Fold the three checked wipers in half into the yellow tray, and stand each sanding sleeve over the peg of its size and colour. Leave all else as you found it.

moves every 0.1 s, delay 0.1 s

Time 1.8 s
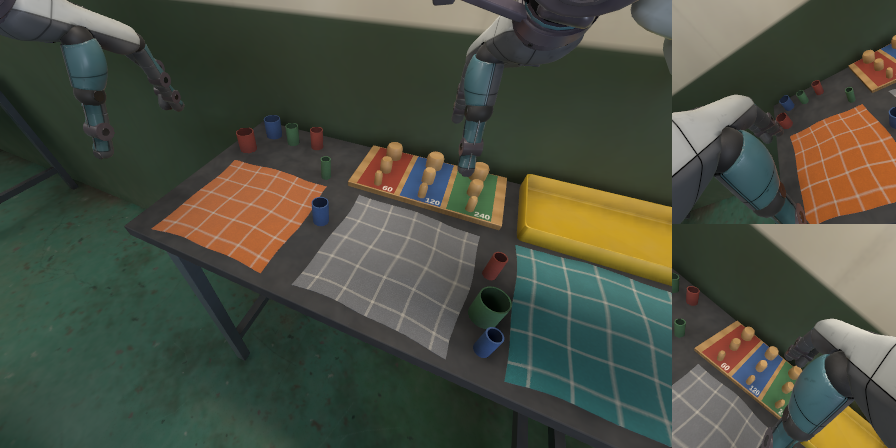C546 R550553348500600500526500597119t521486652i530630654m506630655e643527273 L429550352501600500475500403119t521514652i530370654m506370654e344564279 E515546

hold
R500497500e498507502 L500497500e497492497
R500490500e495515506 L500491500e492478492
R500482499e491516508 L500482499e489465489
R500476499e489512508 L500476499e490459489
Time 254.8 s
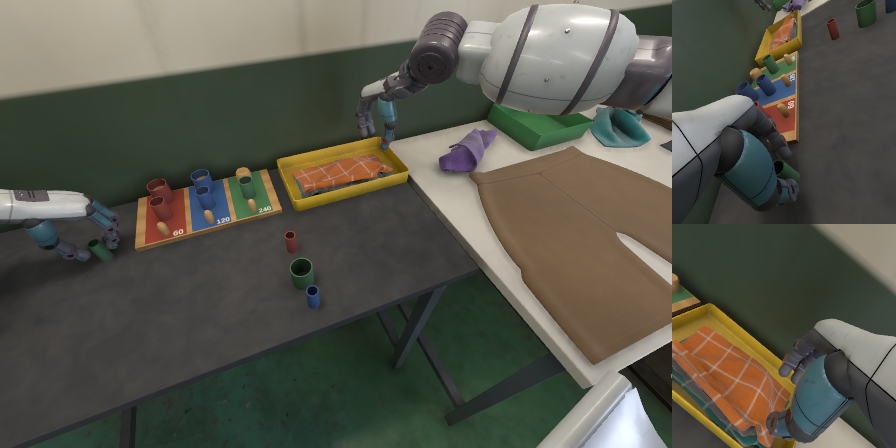C548 R526598413500600500447500585052t521522653i530594654m506594654e639538332 L377619342500600500428500431026t521466653i529419654m506421655e353559214 E468549

Lt500497500i500504500m500505500
Lt500496500i500504500m500505500
Lt500496500i500504500m500505500
Lt500496500i500504500m500505500
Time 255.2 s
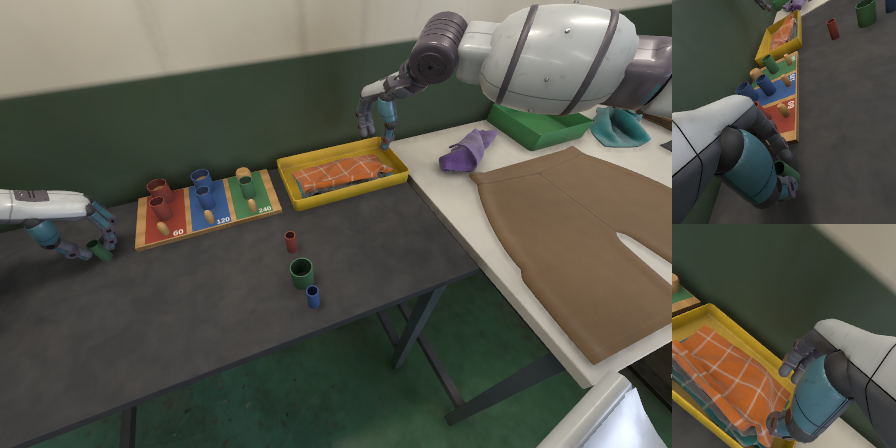C548 R526598413500600500447500585052t521522653i530594654m506594654e639538332 L377619342500600500428500431017t522463653i529424654m506426655e353559214 E468549

Lt500501500i500505500m500500499
Li500505500
Lt500498500i501500500m500503499
Lt500492498i500501499m500504499
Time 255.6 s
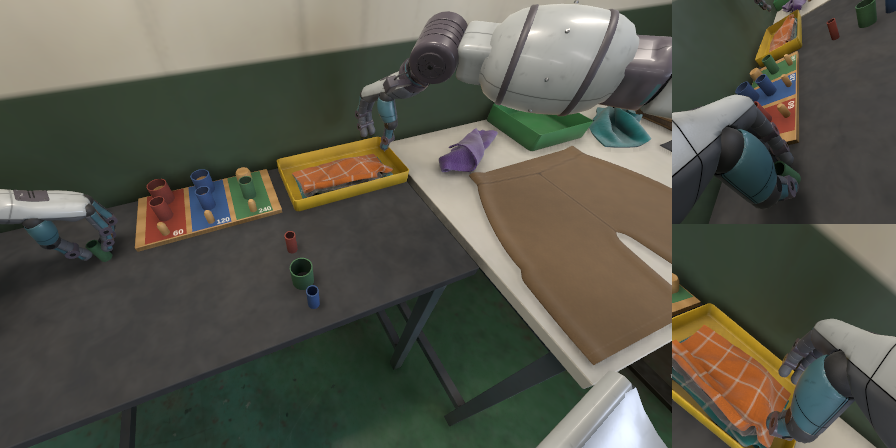C548 R526598413500600500447500585052t521522653i530594654m506594654e639538332 L377619342500600500428500431017t522464653i530428655m506427654e353559214 E468549

Lt501490498i500501499m500504499
Lt500493498m500503499
Lt500493499i500503499m500504499
hold
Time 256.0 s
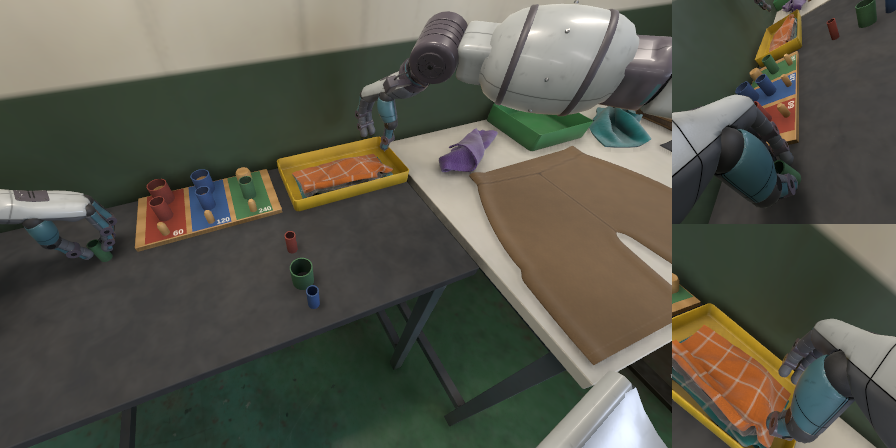C548 R526598413500600500447500585052t521522653i530594654m506594654e639538332 L377619342500600500428500431014t522461653i530427654m506427655e353559214 E468549

Lm500505498
Lt500493498i500503499
L500499500
L500492500e499493500
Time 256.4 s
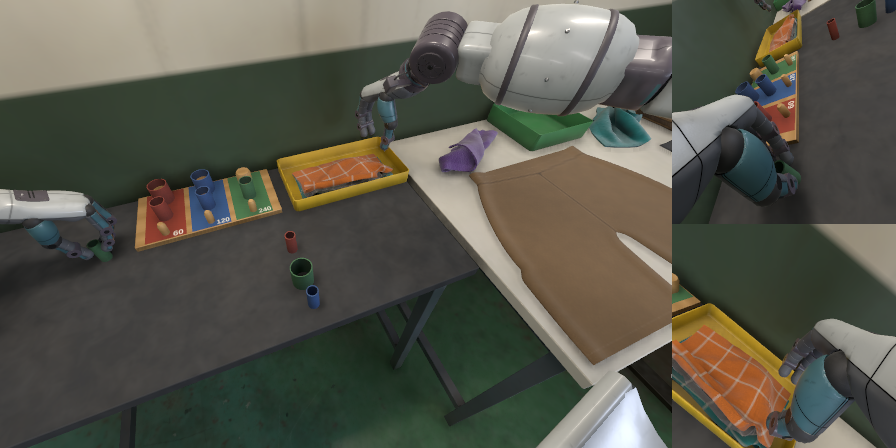C548 R526598413500600500447500585052t521522653i530594654m506594654e639538332 L377619342500600500428500431013t522461653i530427654m505428655e353559214 E468549

L500483501i500503499
L504474502500501500500t499492498m501505498
L510471504501502500500
L519471508501504500500
